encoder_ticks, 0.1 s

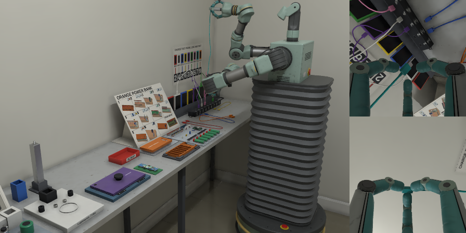R joints 85 -13 -26 114 40 -143 -75, 549 -29 705, 100 0 7, 6 50 -86, 15, tips 0 -16 132, 13 7 132, -14 7 132. L joints 65 16 -83 117 59 -121 120, 543 -12 188, 76 -9 -64, -63 14 -76, 36, tips 0 26 133, 23 -13 133, -23 -13 133. Torso joints 385. Base. Camera -464 1968 679, 52 -80 -29, -84 -54 0
3014,1905,1751,3346,2504,417,1200,15,0,-16,132,13,7,132,-14,7,132,2790,2225,1106,3378,2719,677,3413,36,0,26,133,23,-13,133,-23,-13,133,385,0,0,2048

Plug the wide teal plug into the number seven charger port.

3014,1905,1751,3346,2504,417,1200,1,0,-7,125,1,1,122,-4,-2,124,2792,2223,1110,3369,2722,687,3409,35,0,25,133,22,-12,133,-22,-12,133,385,0,0,2048
